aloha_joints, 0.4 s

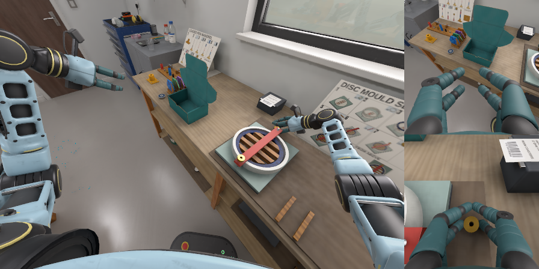R joints 52 30 -20 40 74 -67 25, 685 -326 40, 50 50 -70, 71 -70 0, 0, tips 19 -5 131, 19 8 130, -19 19 131, -19 -21 131. L joints 36 47 12 115 65 -100 90, 522 349 333, 72 -26 -64, -35 -94 0, 24, tips 19 20 131, 19 -20 131, -19 -20 131, -19 20 131. Torso joints 680. Base. Camera 132 10 557, 65 8 -76, 12 -99 0
[0.630, 0.822, 0.216, 2.007, 1.138, -1.746, 1.572, 0.21, 0.019, 0.020, 0.131, 0.019, -0.020, 0.131, -0.019, -0.020, 0.131, -0.019, 0.020, 0.131, 0.904, 0.520, -0.344, 0.704, 1.285, -1.164, 0.440, 0.00, 0.019, -0.005, 0.131, 0.019, 0.008, 0.130, -0.019, 0.019, 0.131, -0.019, -0.021, 0.131, 0.680, 0.000, 0.000, 0.000]

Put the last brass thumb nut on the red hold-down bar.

[0.628, 0.822, 0.218, 2.009, 1.139, -1.747, 1.573, 0.21, 0.019, 0.020, 0.131, 0.019, -0.020, 0.131, -0.019, -0.020, 0.131, -0.019, 0.020, 0.131, 0.857, 0.641, -0.320, 1.082, 1.271, -1.311, 0.725, 0.00, 0.019, -0.003, 0.130, 0.019, 0.004, 0.129, -0.019, 0.015, 0.129, -0.019, -0.017, 0.130, 0.680, 0.000, 0.000, 0.000]
